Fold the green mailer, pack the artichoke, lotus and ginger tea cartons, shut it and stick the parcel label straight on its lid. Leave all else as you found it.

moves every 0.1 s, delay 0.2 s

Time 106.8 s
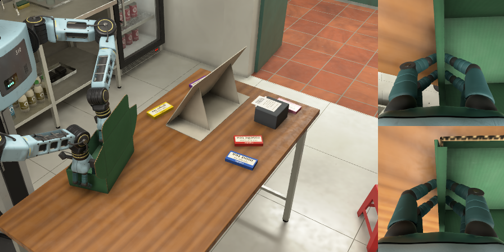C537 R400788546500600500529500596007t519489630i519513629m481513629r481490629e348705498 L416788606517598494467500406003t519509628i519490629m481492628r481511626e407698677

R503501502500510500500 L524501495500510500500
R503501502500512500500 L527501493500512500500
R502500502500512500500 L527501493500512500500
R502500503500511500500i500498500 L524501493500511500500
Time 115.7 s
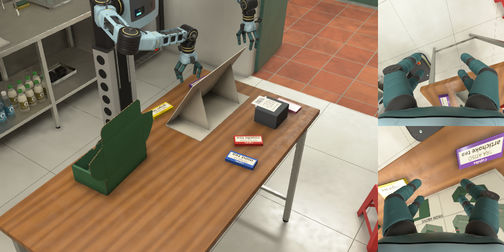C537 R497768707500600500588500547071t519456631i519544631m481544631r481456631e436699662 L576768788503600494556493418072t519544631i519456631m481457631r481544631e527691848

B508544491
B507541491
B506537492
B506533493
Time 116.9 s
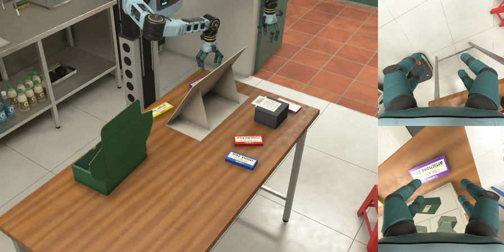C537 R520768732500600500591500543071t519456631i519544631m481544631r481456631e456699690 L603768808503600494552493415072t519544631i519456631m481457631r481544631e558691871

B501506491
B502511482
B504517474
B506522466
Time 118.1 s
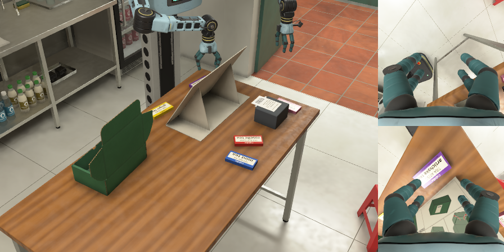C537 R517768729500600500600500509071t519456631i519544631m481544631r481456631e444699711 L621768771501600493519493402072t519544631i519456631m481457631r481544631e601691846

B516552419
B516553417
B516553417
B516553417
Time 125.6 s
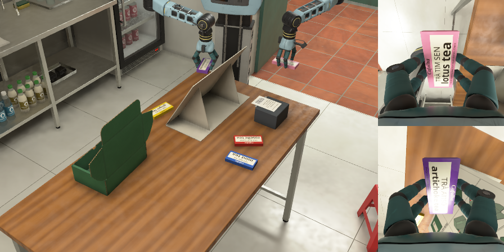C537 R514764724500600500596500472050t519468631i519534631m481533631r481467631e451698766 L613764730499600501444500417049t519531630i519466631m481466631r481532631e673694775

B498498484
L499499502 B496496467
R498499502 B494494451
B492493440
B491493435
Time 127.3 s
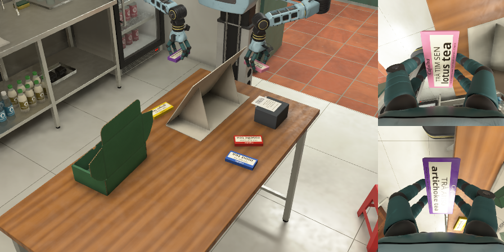C537 R481764751500600500583500445050t519468631i519534631m481533631r481467631e432698809 L577764727500600501422500438049t519531630i519466631m481466631r481532631e648694753

B501476546
B501473551
B502470557
B502467562
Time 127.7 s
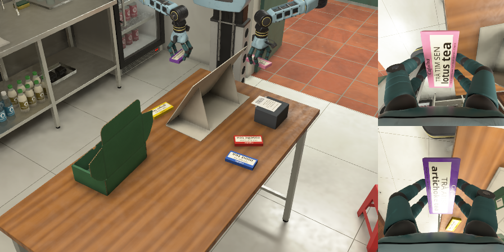C537 R484764747500600500590500456050t519468631i519534631m481533631r481467631e428698798 L582764736499600501430500428049t519531630i519466631m481466631r481532631e649694773

B502465567
B502463571
B503461574
B503460577
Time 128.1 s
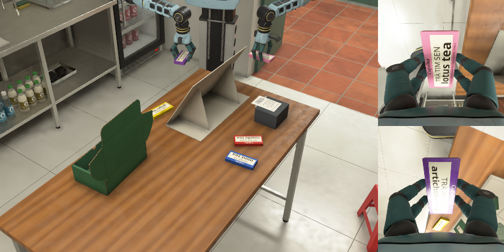C537 R488764743500600500597500474050t519468631i519534631m481533631r481467631e424698782 L586764751499600501445500416049t519531630i519466631m481466631r481532631e645694800

B503459580
B503457582
B503456584
B503456585
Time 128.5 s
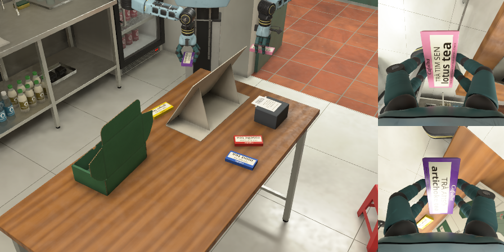C537 R495764740500600500600500497050t519468631i519534631m481533631r481467631e423698761 L589764770499600500467500406049t519531630i519466631m481466631r481532631e634694832

B504456585
B504456584
B503456584
B503457583
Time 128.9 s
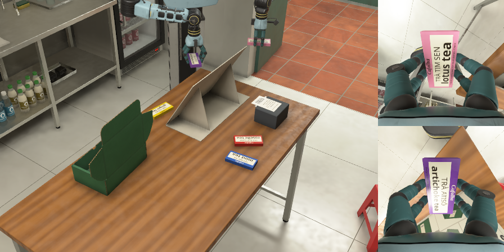C537 R503764738500600500597500523050t519468631i519534631m481533631r481467631e428698740 L586764791499600500492500400049t519531630i519466631m481466631r481532631e614694862

B503458581
B503459578
B503461575
B503463571
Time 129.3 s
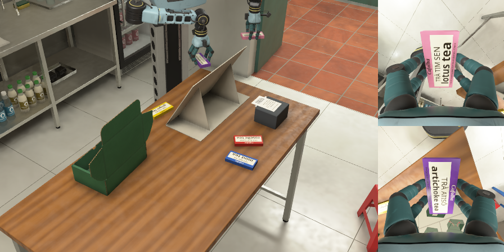C537 R511764737500600500589500546050t519468631i519534631m481533631r481467631e438698722 L578764809499600500516500401049t519531630i519466631m481466631r481532631e588694885

B502465567
B502467563
B502470559
B501472553
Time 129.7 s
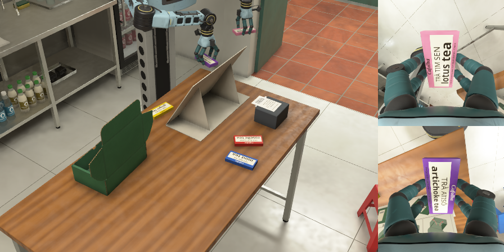C537 R518764739500600501577500564050t519468631i519534631m481533631r481467631e449698708 L568764823499600500537500407049t519531630i519466631m481466631r481532631e562694899

B501475547
B501478541
B501482535
B500485529
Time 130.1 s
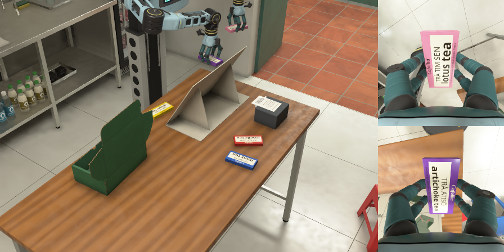C537 R522764740500600500566500575050t519468631i519534631m481533631r481467631e459698700 L559764832499600500551500414049t519531630i519466631m481466631r481532631e543694906

B500489523
B500492516
B500495508
hold
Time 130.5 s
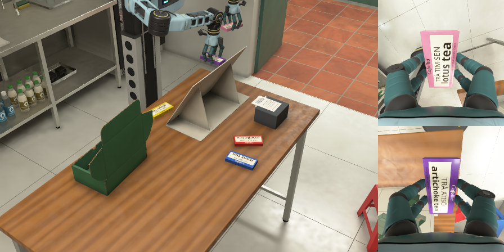C537 R525764742500600501560500580050t519468631i519534631m481533631r481467631e464698697 L554764836499600500558500418049t519531630i519466631m481466631r481532631e533694908

B499496500
B499492501
B498486502
B498481502
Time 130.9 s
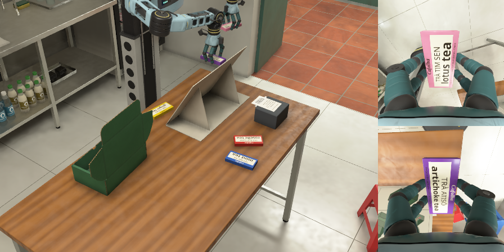C537 R524764742500600500559500581050t519468631i519534631m481533631r481467631e463698695 L553765836499600500558500419049t519531630i519466631m481466631r481532631e531694907

B497476503
B496472504
B495467504
B495463504
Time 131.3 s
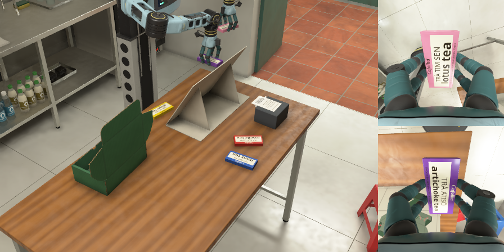C537 R519764735500600500559500581050t519468631i519534631m481533631r481467631e457698688 L546764830499600500559500419049t519531630i519466631m481466631r481532631e523694900

B495459505
B494455506
B493451506
B493447506
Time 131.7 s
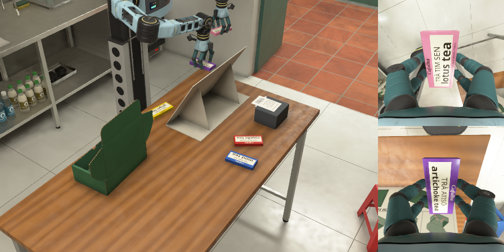C537 R508764724500600500557500582050t519468631i519534631m481533631r481467631e447698675 L535764819499600500560500420049t519531630i519466631m481466631r481532631e510694888

B493443507
B492440508
B491438508
B491435508
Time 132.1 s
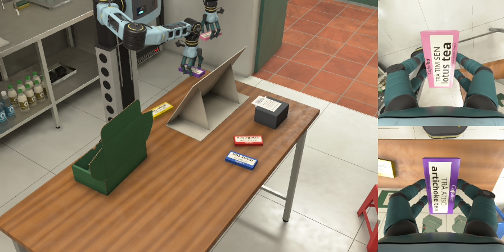C537 R494764708500600500556500583050t519468631i519534631m481533631r481467631e433698657 L518764803499600500562500421049t519531630i519466631m481466631r481532631e492694872

B491433508
B491431509
B491429509
B491427509
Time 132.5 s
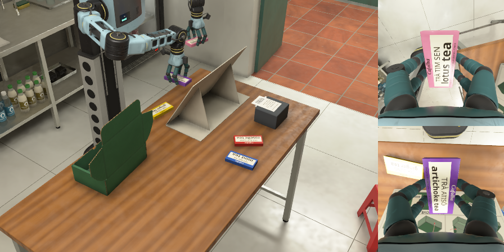C537 R477764688500600500554500584050t519468631i519534631m481533631r481467631e417698636 L499764784499600500564500423049t519531630i519466631m481466631r481532631e471694851

B490426509
B490426509
B490426509
B491426509
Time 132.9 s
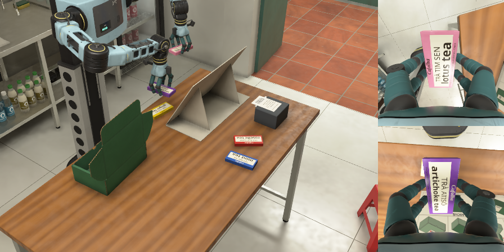C537 R459764665500600501551500586050t519468631i519534631m481533631r481467631e401698611 L478764761499600500566500425049t519531630i519466631m481466631r481532631e448694828

B491426510
B490426510
B490427509
B490428508
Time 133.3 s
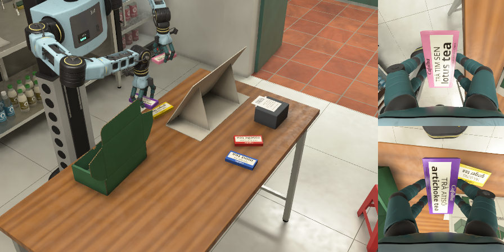C537 R442764641500600500549500587050t519468631i519534631m481533631r481467631e385698586 L458764738499600500568500427049t519531630i519466631m481466631r481532631e425694804

B491430509
B491432509
B491434508
B492436508
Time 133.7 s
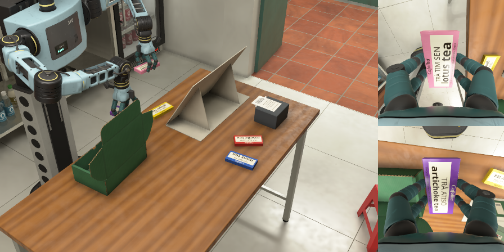C537 R425764618500600501546500589050t519468631i519534631m481533631r481467631e370698561 L439764716499600500570500429049t519531630i519466631m481466631r481532631e405694781

B492439508
B492443507
B493446506
B494449506
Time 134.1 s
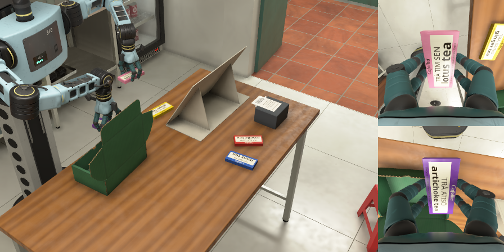C537 R411764597500600501544500590050t519468631i519534631m481533631r481467631e358698540 L422764695499600500572500430049t519531630i519466631m481466631r481532631e388694760

B494453506
B494457506
B494461505
B495465504
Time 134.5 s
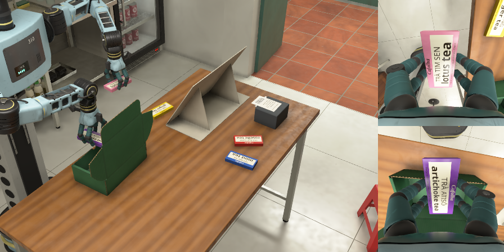C537 R401764581500600501543499590050t519468631i519534631m481533631r481467631e349698523 L410764678499600500573500432049t519531630i519466631m481466631r481532631e374694744

B496470503
B497475503
B497479503
B498484502
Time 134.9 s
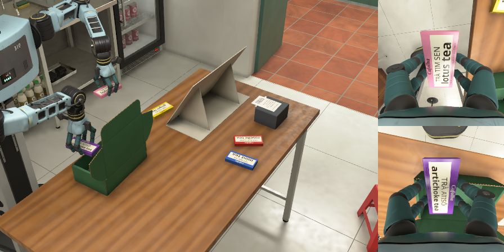C537 R393764569500600501542499591050t519468631i519534631m481533631r481467631e343698512 L402764667499600500574500432049t519531630i519466631m481466631r481532631e366694733

B498489501
B499494501
hold
hold
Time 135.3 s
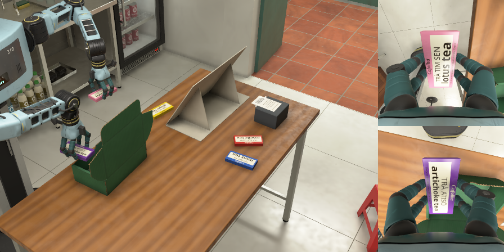C537 R390764564500600501541499591050t519468631i519534631m481533631r481467631e340698507 L398764662499600500574500433049t519531630i519466631m481466631r481532631e363694729

hold
hold
hold
R503499501500492500500 L512499480500497500500
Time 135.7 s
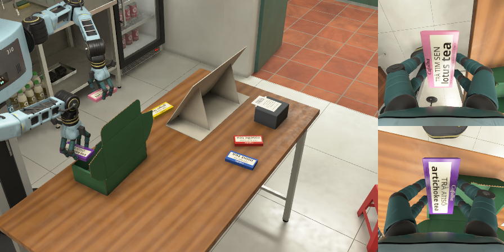C537 R391764565500600500541500591050t519468631i519534631m481533631r481467631e340698507 L398764663499600499574500433049t519531630i519466631m481466631r481532631e363694729

R508499504500484500500 L527499462500495500500
R512500506500478500500 L539499448500493500500
R513501506500476500500 L541499444500492500500
R512500506500476499500 L540499443500492499500
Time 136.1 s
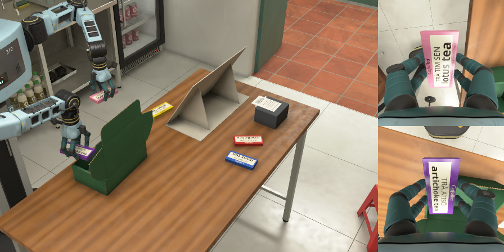C537 R392764566500600500530500595050t519468631i519534631m481533631r481467631e342698510 L404764655499600500577501436049t519531630i519466631m481466631r481532631e377692721

R511498507500476499500 L539498444499492499500e549495446
R511498507500476499500 L539498444499492499500e541495445
R512499507500476499500 L538498447499492499500
R512500507500477499500 L529498458499494498500
